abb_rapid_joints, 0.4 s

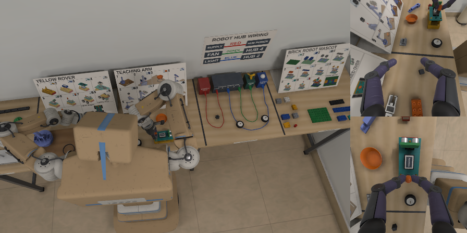R joints 108 -5 -120 116 -67 8 23, 276 -136 100, 1 -23 -97, -100 -6 0, 8, tips 0 -13 144, 0 11 146. L joints 81 58 -106 117 -25 4 154, 363 141 126, 16 -73 -66, -98 -20 -1, 54, tips 0 35 146, 0 -35 147. Torso joints 528. Base. Camera -248 -202 1437, 42 -4 -91, -7 -100 1
T_ROB_R: MoveAbsJ [108.0,-4.9,-120.0,115.8,-67.0,7.6,22.7], vmax, fine, tool0;
T_ROB_R: g_MoveTo 7.9;
T_ROB_R: Set_thumb [0.0,-13.1,144.5];
T_ROB_R: Set_index [0.0,11.4,145.9];
T_ROB_L: MoveAbsJ [81.2,58.0,-106.3,117.2,-25.2,4.3,153.7], vmax, fine, tool0;
T_ROB_L: g_MoveTo 53.6;
T_ROB_L: Set_thumb [0.0,35.0,146.3];
T_ROB_L: Set_index [0.0,-35.2,146.9];
Set_torso [527.8];
Set_base [0.0,0.0,0.0];

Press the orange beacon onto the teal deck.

T_ROB_R: MoveAbsJ [106.8,-4.8,-120.8,115.5,-66.5,6.2,22.4], vmax, fine, tool0;
T_ROB_R: g_MoveTo 0.0;
T_ROB_R: Set_thumb [0.0,19.0,123.8];
T_ROB_R: Set_index [0.0,-35.1,108.7];
T_ROB_L: g_MoveTo 53.5;
T_ROB_L: Set_thumb [0.0,35.0,146.4];
T_ROB_L: Set_index [0.0,-35.1,147.0];
Set_base [0.0,-0.1,0.0];
